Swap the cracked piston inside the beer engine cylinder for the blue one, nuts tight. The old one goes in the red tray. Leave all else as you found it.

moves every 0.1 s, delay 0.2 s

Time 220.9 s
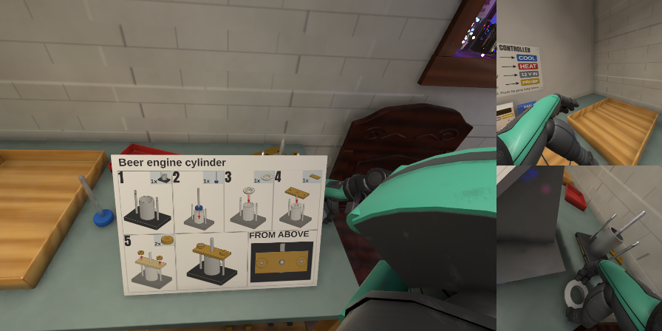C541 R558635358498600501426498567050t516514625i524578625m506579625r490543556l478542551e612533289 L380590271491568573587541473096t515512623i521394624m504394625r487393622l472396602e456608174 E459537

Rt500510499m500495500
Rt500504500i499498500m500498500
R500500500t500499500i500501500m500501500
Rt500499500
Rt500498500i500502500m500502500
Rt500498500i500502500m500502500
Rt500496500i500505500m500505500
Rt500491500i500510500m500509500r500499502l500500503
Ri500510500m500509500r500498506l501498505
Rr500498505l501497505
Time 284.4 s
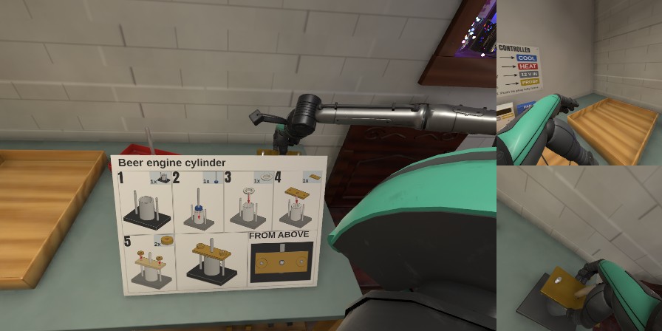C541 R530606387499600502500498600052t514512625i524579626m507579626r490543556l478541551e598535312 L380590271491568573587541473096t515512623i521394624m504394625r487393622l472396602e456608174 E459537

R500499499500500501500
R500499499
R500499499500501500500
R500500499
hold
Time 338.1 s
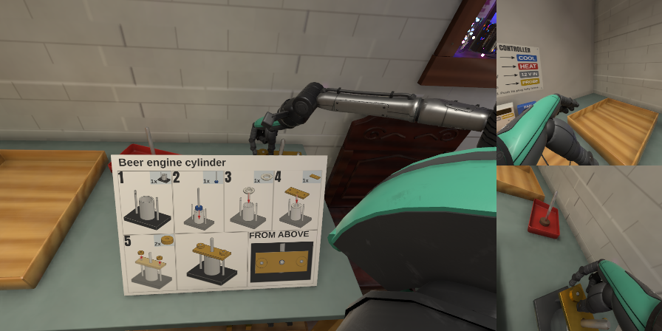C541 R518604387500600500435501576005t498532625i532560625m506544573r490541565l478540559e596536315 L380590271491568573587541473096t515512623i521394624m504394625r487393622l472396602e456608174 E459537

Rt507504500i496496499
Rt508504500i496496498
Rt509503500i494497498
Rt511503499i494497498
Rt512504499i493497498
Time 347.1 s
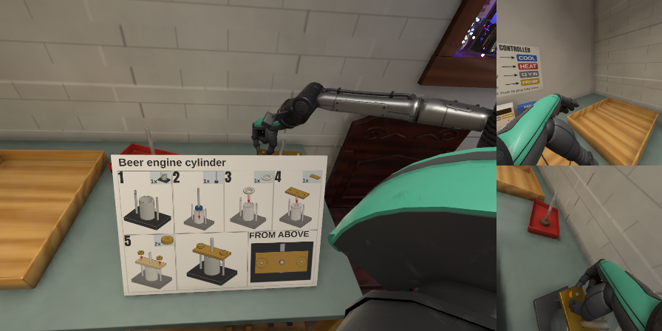C541 R518604387500600500435501576013t516527625i515566625m506544573r490541565l478540559e596536315 L380590271491568573587541473096t515512623i521394624m504394625r487393622l472396602e456608174 E459537

Rt486501500i512498500
Rt483507500i516494500
Rt487509500i513491500
Rt495509499i505492499
Rt503509500i498491499
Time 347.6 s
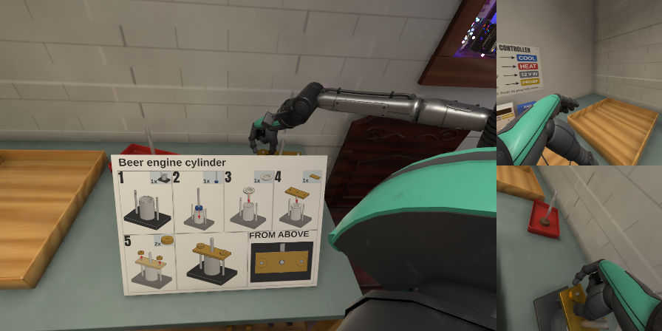C541 R518604387500600500435501576011t500528625i531564626m506544573r490541565l478540559e596536315 L380590271491568573587541473096t515512623i521394624m504394625r487393622l472396602e456608174 E459537

Rt506509499i494491498
Rt507506500i495494499
Rt507505500
Rt508504499i496496498
Rt509503499i494497498
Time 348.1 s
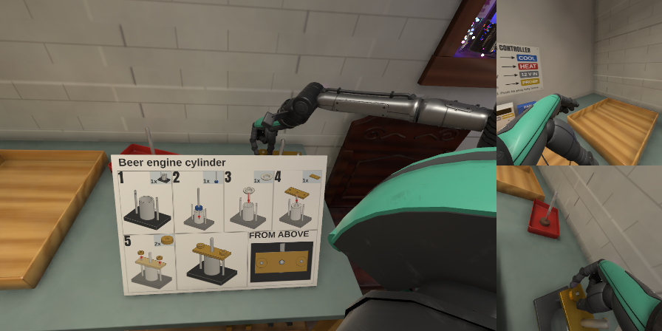C541 R518604387500600500435501576003t500533625i529558625m506544573r490541565l478540559e596536315 L380590271491568573587541473096t515512623i521394624m504394625r487393622l472396602e456608174 E459537

Rt511503499i493498498
Rt512504499i492497498
Rt512505499i493496498
Rt511507498i493494498
Rt509508498
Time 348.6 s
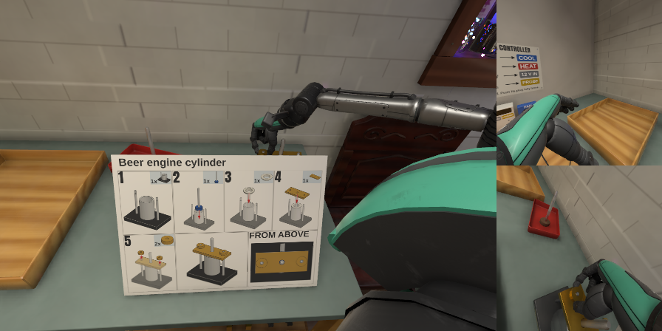C541 R518604387500600500435501576011t507528625i521563626m506544573r490541565l478540559e596536315 L380590271491568573587541473096t515512623i521394624m504394625r487393622l472396602e456608174 E459537

Rt505500500i497501500
Rt502497500i499504500
Rt501496500i499505500
Rt497497500i503503500
Rt490500500i510500500
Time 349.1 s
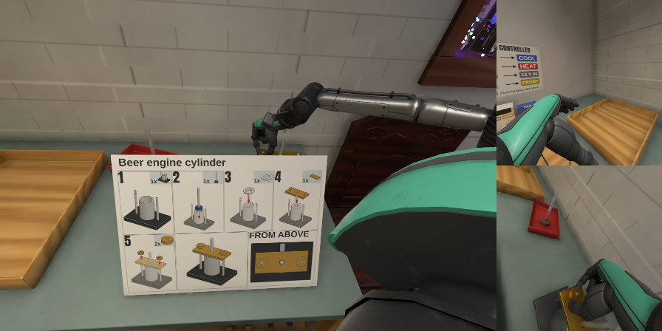C541 R518604387500600500435501576016t516525625i515567625m506544573r490541565l478540559e596536315 L380590271491568573587541473096t515512623i521394624m504394625r487393622l472396602e456608174 E459537

Rt484505500i515495500
Rt484508500i515492500
Rt491509499i508492499
Rt499509499i500492499
Rt506510499i495491498
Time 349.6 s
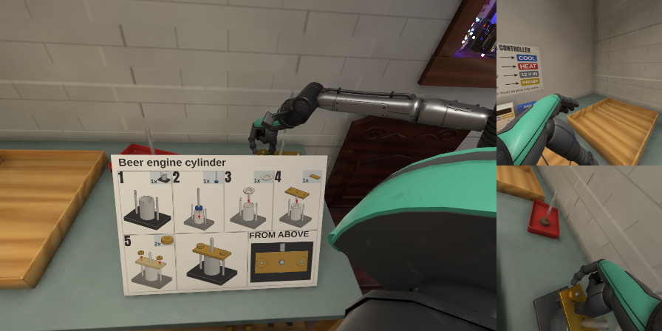C541 R518604387500600500435501576009t498529625i532562626m506544573r490541565l478540559e596536315 L380590271491568573587541473096t515512623i521394624m504394625r487393622l472396602e456608174 E459537

Rt507508500i494492499
Rt507505500i496496499
Rt508504500i496497499
Rt509503499i495497498
Rt510503499i494497498
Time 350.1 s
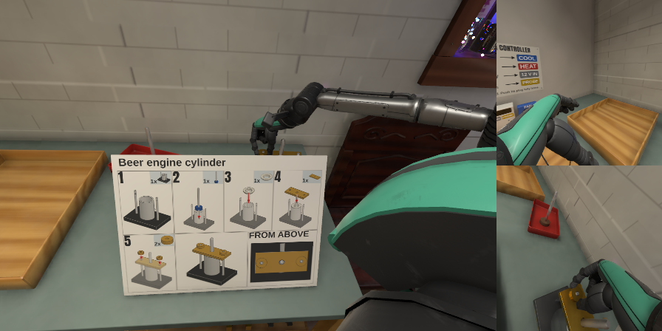C541 R518602391500600500436501577003t500533625i528558625m506544573r490541565l478540559e595535319 L380588276491568573587541473096t515512623i521394624m504394625r487393622l472396602e455606178 E459537

Rt511504499i493497498
Rt511505499i493497498
Rt511506498i493496498
Rt510507498
hold
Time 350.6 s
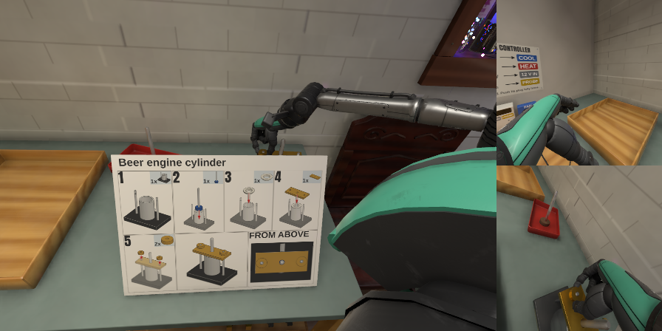C541 R518604387500600500435501576010t509528625i520563625m506544573r490541565l478540559e596536315 L380590271491568573587541473096t515512623i521394624m504394625r487393622l472396602e456608174 E459537

Rt504497500i498503500
Rt503495500i499506500
Rt500495500i500505500
Rt493498500i507503500
Rt485503500i513497500
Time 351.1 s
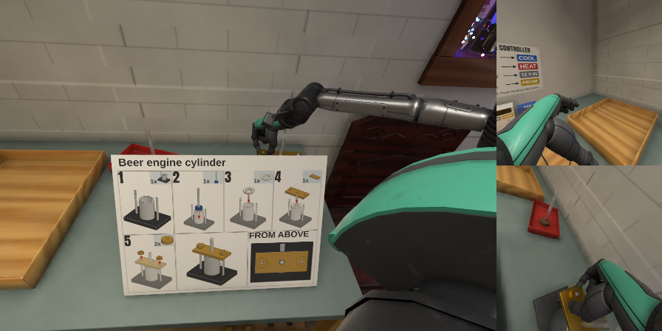C541 R518604387500600500435501576016t516525625i515568625m506544573r490541565l478540559e596536315 L380590271491568573587541473096t515512623i521394624m504394625r487393622l472396602e456608174 E459537

Rt483507500i516493500
Rt488509500i511491500
Rt496509500i503492500
Rt504510500i497491499
Rt507509499i494491498
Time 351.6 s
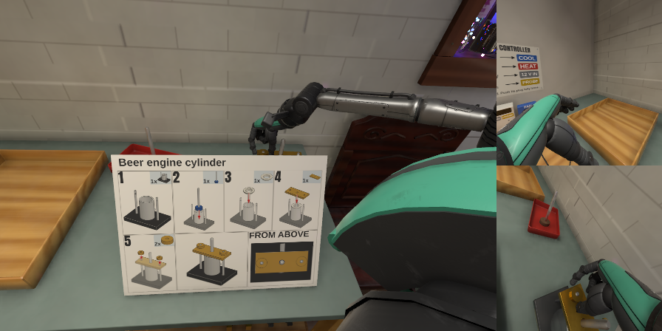C541 R518604387500600500435501576007t498531625i532561625m506544573r490541565l478540559e596536315 L380590271491568573587541473096t515512623i521394624m504394625r487393622l472396602e456608174 E459537

Rt508505500i496495499
Ri496497499
Rt508503499i496497498
Rt509503499i494498498
Rt511503499i494498498
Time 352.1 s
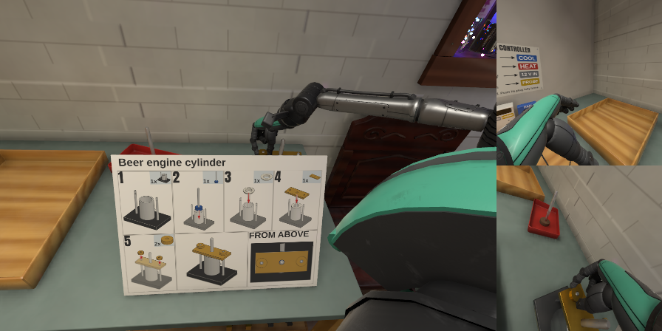C541 R518604387500600500435501576003t501533625i528558625m506544573r490541565l478540559e596536315 L380590271491568573587541473096t515512623i521394624m504394625r487393622l472396602e456608174 E459537

Rt512504499i493497498
Rt512505498i493496498
Rt511506498i494495498
Rt509507498
Rt505499500i498502500
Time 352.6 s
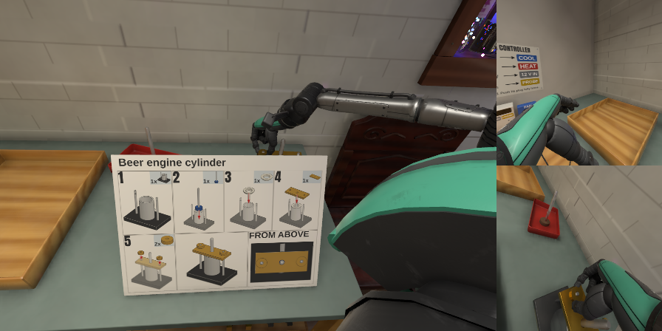C541 R518604387500600500435501576011t511528625i519564625m506544573r490541565l478540559e596536315 L380590271491568573587541473096t515512623i521394624m504394625r487393622l472396602e456608174 E459537

Rt503496500i498505500
Rt501495500
Rt495497500i503503500
Rt488501500i511499500
Rt483506500i516495500
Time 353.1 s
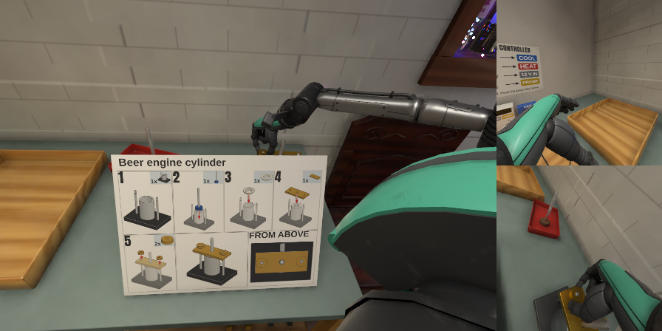C541 R518604387500600500435500576018t516524625i515568625m506544573r490541565l478540559e596537315 L380590271491568573587541473096t515512623i521394624m504394625r487393622l472396602e456608174 E459537

Rt485508500i515492500
Rt493509500i507492500
Rt502509499i499491499
Rt507510499i494491498
Rt508506500
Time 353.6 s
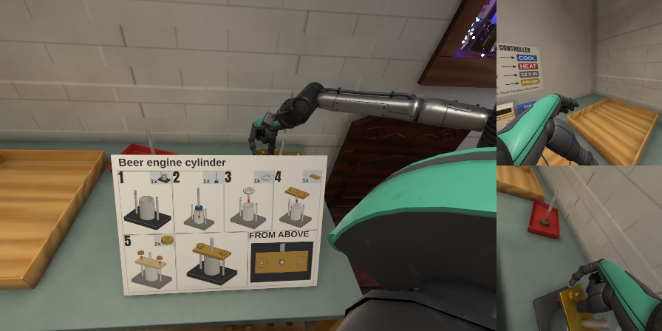C541 R518604387500600500435501576007t498531625i533561625m506544573r490541565l478540559e596536315 L380590271491568573587541473096t515512623i521394624m504394625r487393622l472396602e456608174 E459537

Rt507504500i496496499
Rt507503500i495497499
Rt509503499i495497498
Rt510503499i493497498
Rt511504499i493497498
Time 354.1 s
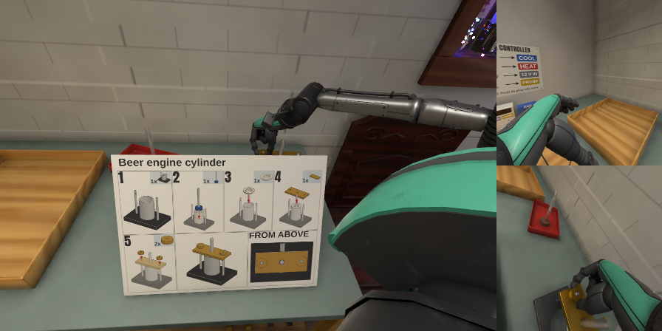C541 R518604387500600500435501576005t502532625i527560625m506544573r490541565l478540559e596536315 L380590271491568573587541473096t515512623i521394624m504394625r487393622l472396602e456608174 E459537

Rt512505498i493496498
Rt512506498i494495498
Rt510507498i495494498
Rt506507499
Rt503504499i499497499
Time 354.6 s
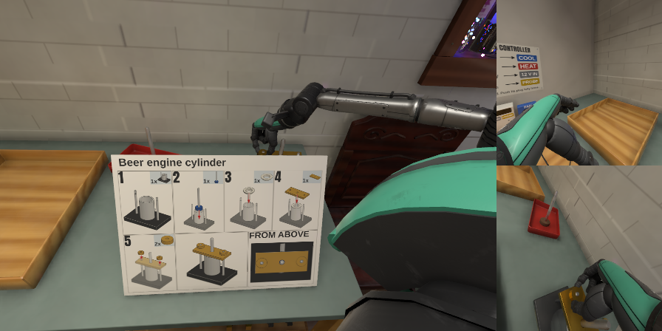C541 R518604387500600500435500576012t513527625i517564625m506544573r490541565l478540559e596536315 L380590271491568573587541473096t515512623i521394624m504394625r487393622l472396602e456608174 E459537

Rt502498500i499503500
Rt502495500i499505500
hold
Rt500497500
Rt499499500i501501500
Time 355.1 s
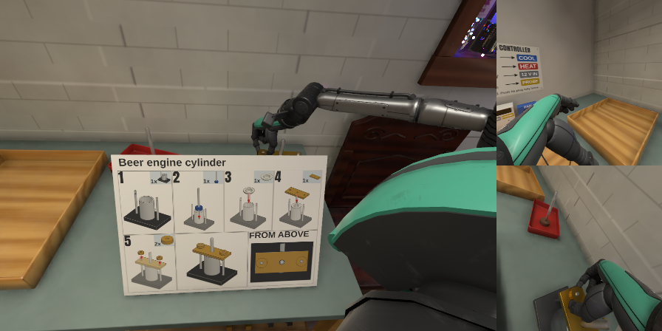C541 R518604387500600500435501576018t516523625i515569625m506544573r490541565l478540559e596536315 L380590271491568573587541473096t515512623i521394624m504394625r487393622l472396602e456608174 E459537

hold
Rt500501500i500501500
Rt500501500m500500501
Rr500499501l501499501
Rt499502499i500499500
Rt499506499i500496500m500500501
Rt499506500
Rt500504500i500496500
Rt500498500i500495500
hold
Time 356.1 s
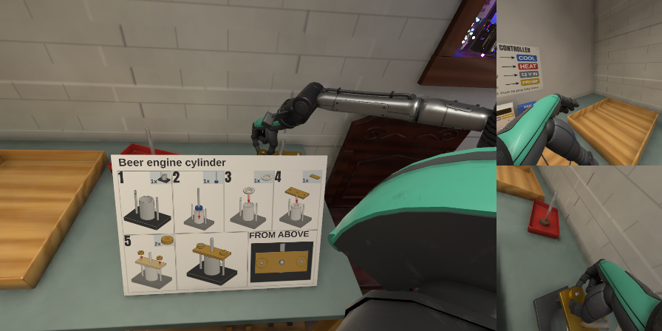C541 R518604387500600500435501576014t515527624i515568625m506544574r490540566l479539560e596536315 L380590271491568573587541473096t515512623i521394624m504394625r487393622l472396602e456608174 E459537

Rt500504499i500497499
Rt501506499i501497499m500500497r500500498l500500498
Rt501507499i501497499r500500497
Rt500505499m500500497l500500497
Ri500496499m500500497r500500497
Rm500500497r500501498l500501498
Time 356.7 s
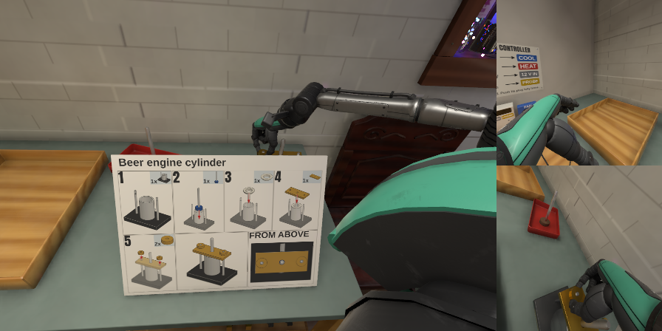C541 R518604387500600500435501576013t515527624i515566625m506544572r490540564l479539558e596536315 L380590271491568573587541473096t515512623i521394624m504394625r487393622l472396602e456608174 E459537

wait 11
Rt500503499i500497499m500500501r500500501l500500501
Rt500497500i500503500m500500502r500500502l500500502
Rt499495500i501505500m500500503r500500503
Rt494496500i505504500m500500503r500500503l500500502
Rt488501500i511500500m500500503l500500502
Rt485506500i515494500r500500502
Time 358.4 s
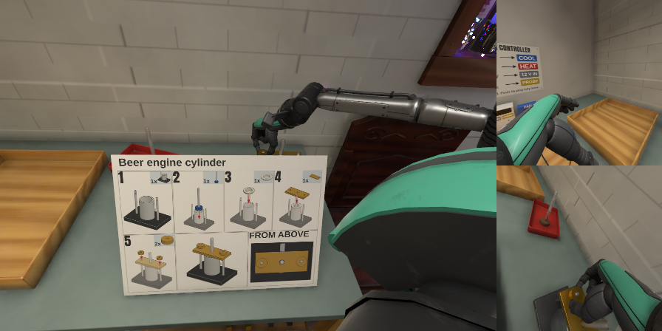C541 R518604387500600500435501576016t515525624i515568625m507544570r490541563l478540557e596536315 L380590271491568573587541473096t515512623i521394624m504394625r487393622l472396602e456608174 E459537

Rt487508500i513492500m500501502r500500502l501500502
Rt494508500i506492500
Rt501508500i499493499m500500502
Rt505508500i495493499m500500501r500500501l500500501
Rt506505500
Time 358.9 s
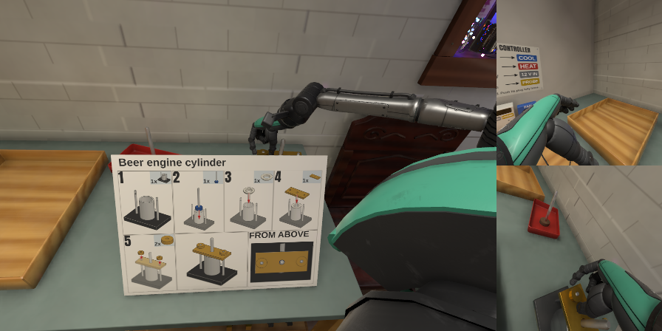C541 R518604387500600500435501576008t498530624i532562625m507544574r490541567l479540560e596536315 L380590271491568573587541473096t515512623i521394624m504394625r487393622l472396602e456608174 E459537

Rt506503500i497497500m500500501r500500501
Rt506502500i496498499
Rt507502500i495499499
Rt509501499i494499498
Rt511501499i494499499
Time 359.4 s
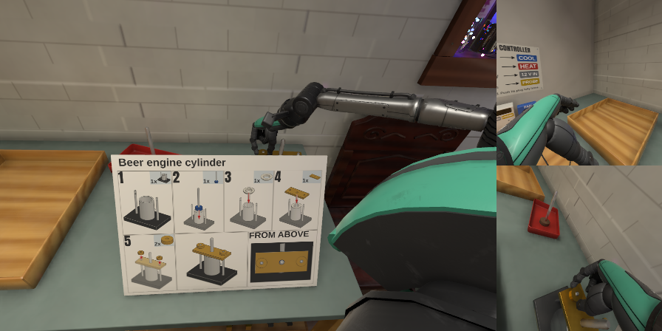C541 R518604387500600500435501576004t501533624i527560625m507544576r490541568l479540561e596536315 L380590271491568573587541473096t515512623i521394624m504394625r487393622l472396602e456608174 E459537

Rt511502499i493498499
Rt510503499i493498499r500500501l500500501
Rt509505499i494497499
Rt505500500i496501500
Rt503497500i498504500
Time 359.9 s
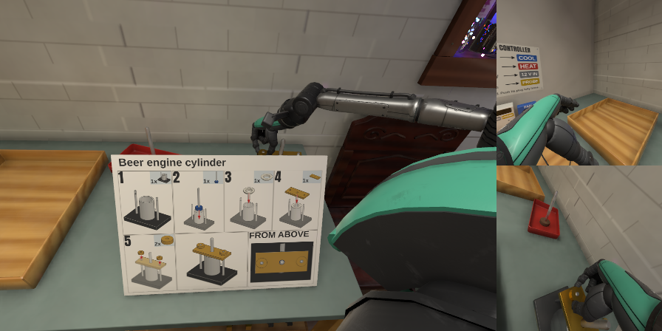C541 R518604387500600500435501576012t511527624i518564625m507544576r490540568l479540561e596536315 L380590271491568573587541473096t515512623i521394624m504394625r487393622l472396602e456608174 E459537

Rt502495500i500505500
Rt498496500i503504500
Rt491500500i509501500
Rt485505500i514496500
Rt485508500i514493500
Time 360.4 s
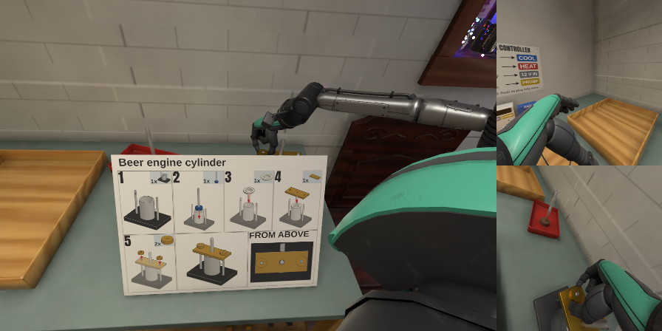C541 R518604387500600500435501576019t512523625i518570626m507544576r490541569l479540562e596536315 L380590271491568573587541473096t515512623i521394624m504394625r487393622l472396602e456608174 E459537

Rt491508500i508492500
Rt499508499i502492499
Rt505508499i497492498
Rt506507499i496493498
Rt505503500i496497499
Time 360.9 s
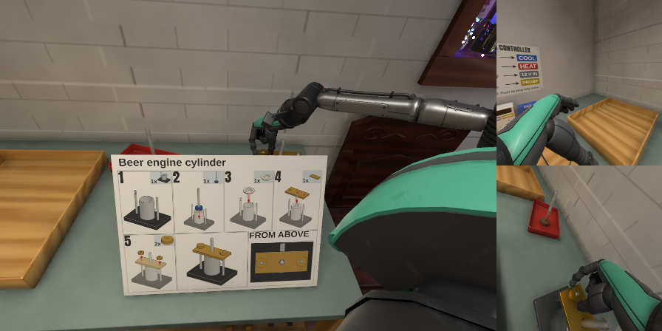C541 R518604387500600500435501576004t498533624i531560625m507544576r490541569l479540562e596536315 L380590271491568573587541473096t515512623i521394624m504394625r487393622l472396602e456608174 E459537

Rt505502500i496498500
Rt507501500i496499500
Rt509501499i495500499
Rt510501500i494500499
Rt511502499i493499498
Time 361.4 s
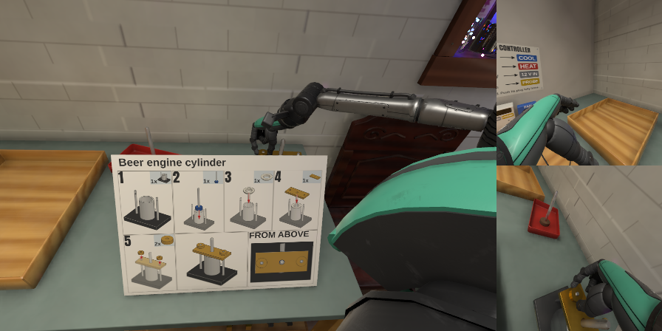C541 R518604387500600500435501576005t501532624i527560625m507544576r490541569l479540562e596536315 L380590271491568573587541473096t515512623i521394624m504394625r487393622l472396602e456608174 E459537

Rt511503499i493498499
Rt510504499i494497499
Ri496496499
Rt503498500i497503500
Rt502495500i499505500
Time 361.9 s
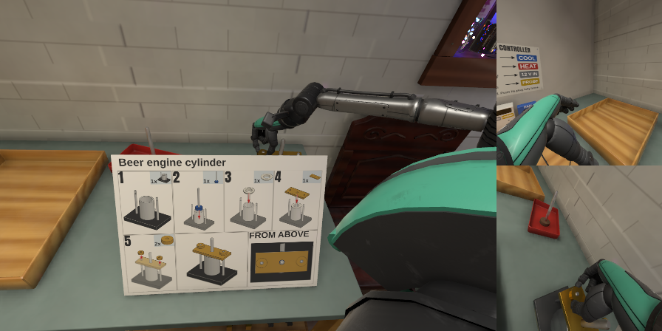C541 R518604387500600500435501576012t512527624i517565625m507544576r490541569l479540562e596536315 L380590271491568573587541473096t515512623i521394624m504394625r487393622l472396602e456608174 E459537

Rt500496500i501505500
Rt494498500i506503500
Rt487503500i512498500
Rt484507500i515493500
Rt488508500i511492500
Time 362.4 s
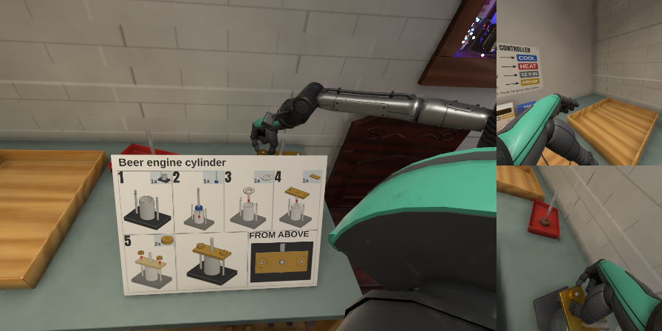C541 R518604387500600500435501576018t509524624i521569625m507544576r490541569l479540562e596536315 L380590271491568573587541473096t515512623i521394624m504394625r487393622l472396602e456608174 E459537

Rt496508500i504492500
Rt503508499i498493499
Rt506508500i496493499
Rt506504500i496495499
Ri497498499
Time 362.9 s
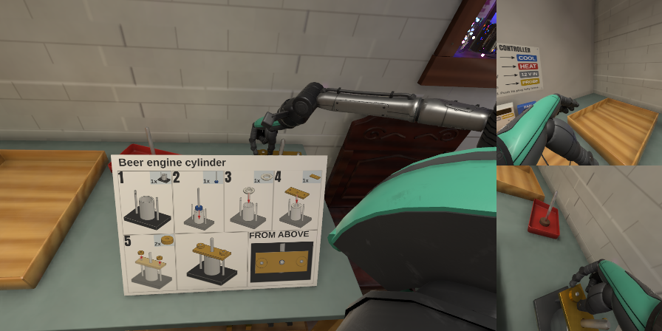C541 R518604387500600500435501576003t499534624i530559625m507544576r490541569l479540562e596536315 L380590271491568573587541473096t515512623i521394624m504394625r487393622l472396602e456608174 E459537

Rt506502499i496499499
Rt507501499i495499499
Rt509501499i494500499
Rt510501499i493499499
Rt511502499i493499499
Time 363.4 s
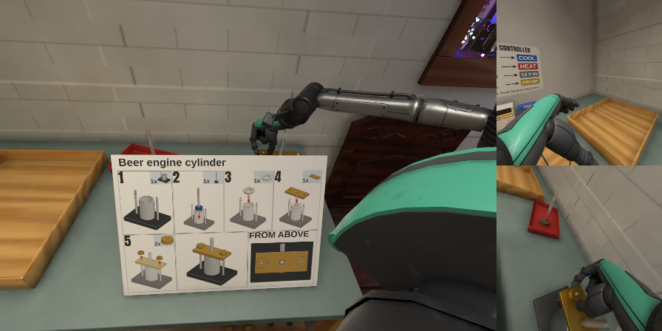C541 R518604387500600500435501576007t503531624i525561625m507544576r490541569l479540562e596536315 L380590271491568573587541473096t515512623i521394624m504394625r487393622l472396602e456608174 E459537

Rt511503499i494498499
Ri495497499
Rt505499500i497502500
Rt503496500i498505500
Rt502495500i500505500
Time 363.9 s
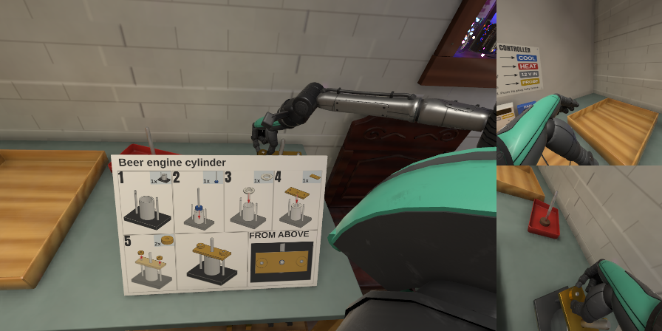C541 R518604387500600500435501576013t513527624i516565625m507544576r490541569l479540562e596536315 L380590271491568573587541473096t515512623i521394624m504394625r487393622l472396602e456608174 E459537

Rt497497500i504504500
Rt490501500i510500500
Rt484505500i514495500
Rt485508500i513492500
Rt492508500i507492500
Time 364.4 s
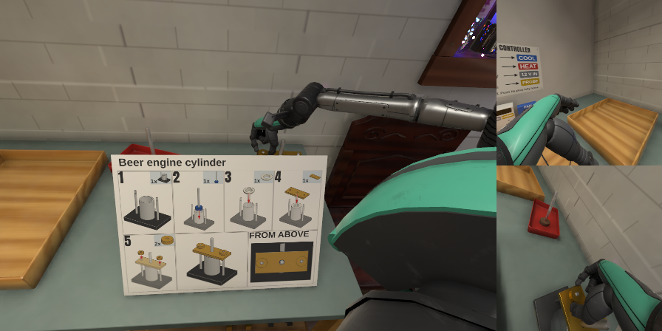C541 R518604387500600500435501576018t509524624i522569625m507544576r490541569l479540562e596536315 L380590271491568573587541473096t515512623i521394624m504394625r487393622l472396602e456608174 E459537

Rt500508500i500493499
Rt505508500i496493499
Rt507505500
Ri497497500
Rt506502499i497498499
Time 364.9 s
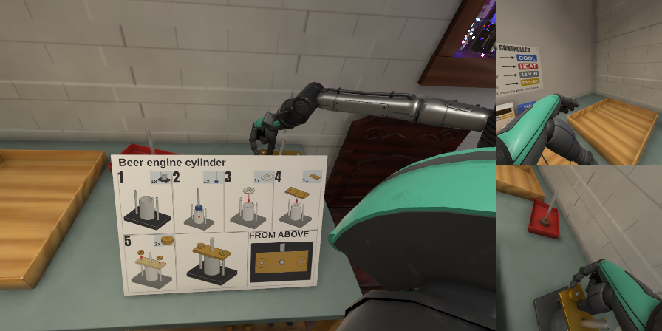C541 R518604387500600500435501576002t500534624i529558625m507544576r490541569l479540562e596536315 L380590271491568573587541473096t515512623i521394624m504394625r487393622l472396602e456608174 E459537

Rt507501500i496499499
Rt508501500i494500499
Rt510501500i493500499
Rt511502499i493499499
Rt511503499i493498499
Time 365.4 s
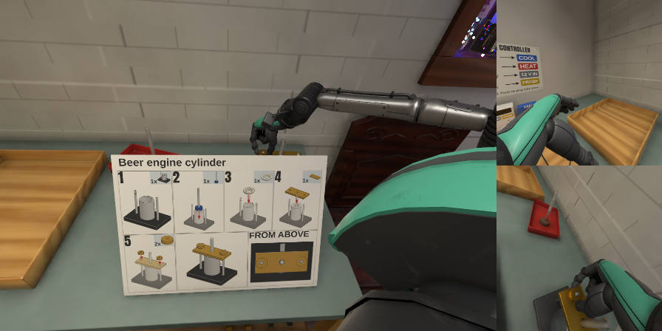C541 R518604387500600500435501576008t504531624i523562625m507544576r490541569l479540562e596536315 L380590271491568573587541473096t515512623i521394624m504394625r487393622l472396602e456608174 E459537

Rt510504499
Rt507499500i496502500
Rt505497500i498504500
Rt503495500i499506500
Rt499496500i502504500
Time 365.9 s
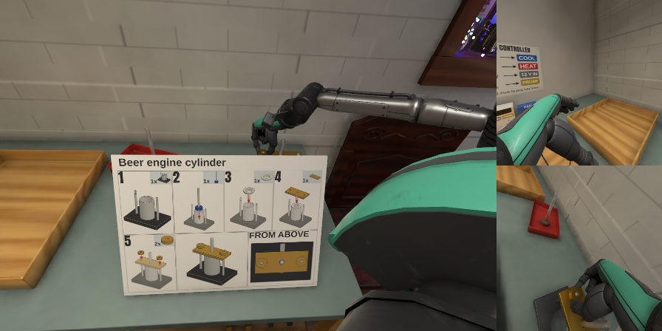C541 R518604387500600500435501576013t513527625i516565625m507544576r490541569l479540562e596536315 L380590271491568573587541473096t515512623i521394624m504394625r487393622l472396602e456608174 E459537

Rt492499500i507501500
Rt486504500i513497500
Rt484508500i514493500
Rt490509500i510492500
Rt497508499i503492499
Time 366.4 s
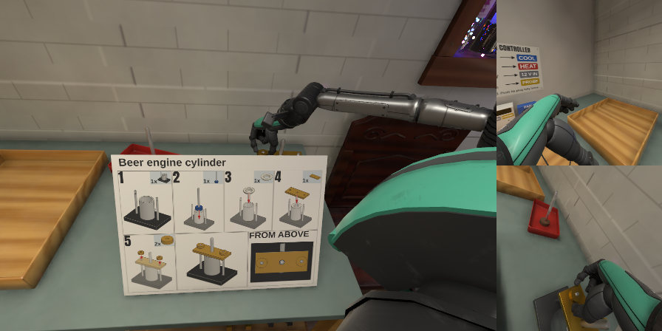C541 R518604387500600500435501576016t505525625i525568626m507544576r490541569l479540562e596536315 L380590271491568573587541473096t515512623i521394624m504394625r487393622l472396602e456608174 E459537

Rt504508499i498493499
Rt505507499i495493498
Rt506504500i496496499
Rt505502500i497498499
Rt506501500i496499499
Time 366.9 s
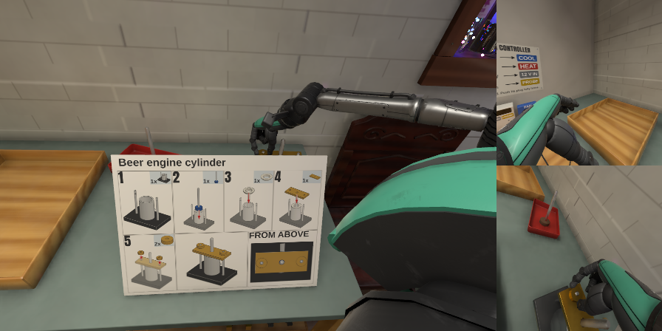C541 R518604387500600500435501576002t500534624i529558625m507544576r490541569l479540562e596536315 L380590271491568573587541473096t515512623i521394624m504394625r487393622l472396602e456608174 E459537

Rt508501500
Rt509501500i495500500
Rt510501499i494500499
Rt510502499i493499499
Rt510503499
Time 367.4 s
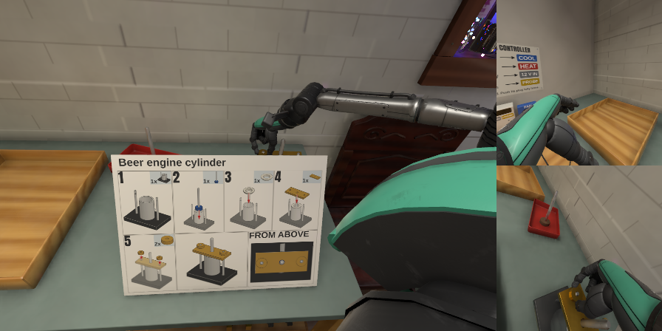C541 R518604387500600500435501576008t504530624i524562625m507544576r490541569l479540562e596536315 L380590271491568573587541473096t515512623i521394624m504394625r487393622l472396602e456608174 E459537

Ri496497499
Rt505503499i498498499
Rt503499500i499502500
Rt502495500i500506500
hold
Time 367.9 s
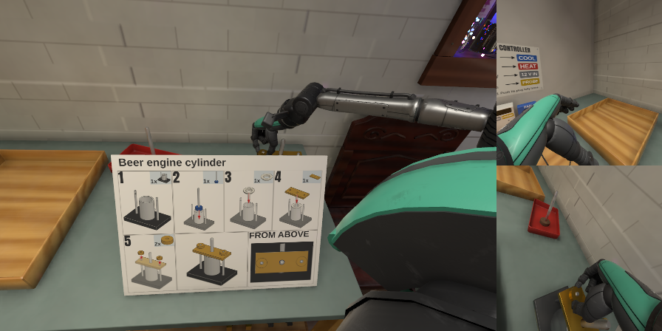C541 R518604387500600500435501576012t510528624i518564625m507544576r490541569l479540562e596536315 L380590271491568573587541473096t515512623i521394624m504394625r487393622l472396602e456608174 E459537

Rt502496500
Rt502498500i498502500
Rt503499500
Rt499500500i501500500
Rt500501500i500500501r500500499
Rt501500500i499500500m500499498r500500497l500499498
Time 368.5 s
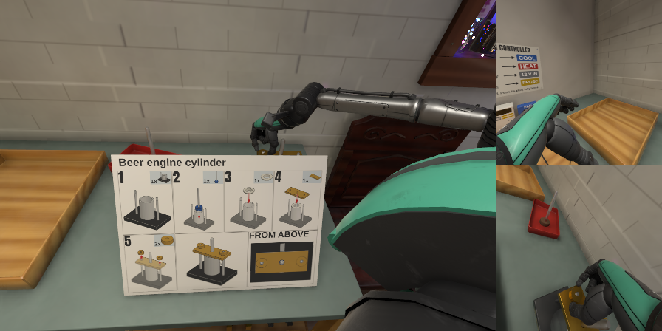C541 R518604387500600500435501576020t513522624i517570625m507544576r490541569l479540562e596536315 L380590271491568573587541473096t515512623i521394624m504394625r487393622l472396602e456608174 E459537

hold
R500496500t501495501i498505500
R500485500i499505500
R500471501t500496500
R502457502501501500500
R507454507504502500500
